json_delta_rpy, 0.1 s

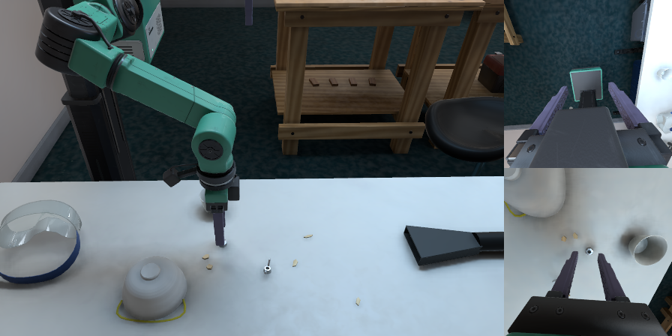R 322 -562 47, 0 0 -100, 0 100 0, 38. L 388 -47 319, 0 0 -100, 0 -100 0, 80. Camera 374 -1098 644, 2 78 -63, 100 -2 0

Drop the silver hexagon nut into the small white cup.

{"right": {"position": {"x": 1.0, "y": -1.0, "z": -2.9}, "rotation": {"roll": 0.0, "pitch": 0.0, "yaw": 2.5}}}
